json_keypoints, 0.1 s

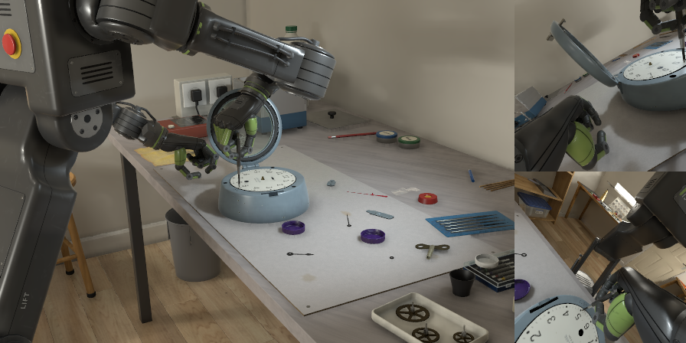R 359 -136 126, -12 3 -99, -98 14 12, 0, tips 17 35 107, 19 52 108, 7 45 63, -10 43 56, -22 41 51. L 449 45 25, 16 -34 -93, -83 47 -31, 3, tips 17 -34 107, 18 -60 107, 6 -43 74, -10 -40 66, -21 -39 59. Base. Camera -638 -989 554, 74 59 -33, 61 -79 -4
{"right": {"points": [373.0, -139.4, 244.7, 368.8, -137.7, 124.4, 349.1, -135.0, 126.8], "thumb": [16.9, 35.4, 106.7], "index": [19.0, 52.5, 108.2], "middle": [6.6, 44.7, 62.8], "ring": [-10.4, 42.9, 56.1], "little": [-21.7, 41.5, 51.1]}, "left": {"points": [430.3, 86.1, 136.7, 439.7, 50.7, 21.9, 458.4, 40.1, 28.9], "thumb": [17.4, -33.9, 106.6], "index": [18.3, -59.7, 107.4], "middle": [6.1, -43.4, 74.2], "ring": [-10.0, -40.2, 66.2], "little": [-21.4, -39.3, 59.4]}, "base": [0.0, 0.0, 0.000]}

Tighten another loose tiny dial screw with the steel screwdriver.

{"right": {"points": [372.8, -139.4, 243.7, 368.7, -137.7, 123.3, 349.0, -135.0, 125.7], "thumb": [18.9, 48.4, 99.9], "index": [21.9, 39.6, 99.3], "ring": [-10.6, 43.0, 55.8], "little": [-21.2, 41.2, 51.7]}, "left": {"points": [430.2, 86.0, 136.9, 439.4, 50.7, 22.0, 458.3, 40.0, 29.1], "thumb": [17.3, -33.7, 106.7], "index": [18.2, -59.8, 107.5], "middle": [6.0, -43.3, 73.4], "little": [-21.1, -39.3, 59.5]}}
